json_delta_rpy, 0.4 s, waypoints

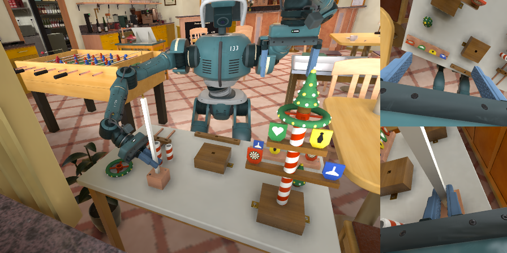R 621 -182 94, 18 85 -50, 98 -21 0, 12. L 530 206 385, 0 0 -100, 0 -100 0, 110. Base. Camera 1142 64 550, -85 -19 -49, -19 98 -5

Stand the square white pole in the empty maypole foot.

{"right": {"position": {"x": 0.0, "y": 0.1, "z": 4.5}, "grip": 0.00}, "base": {"forward": 0.0, "left": 0.1, "turn_left": 0.0}}
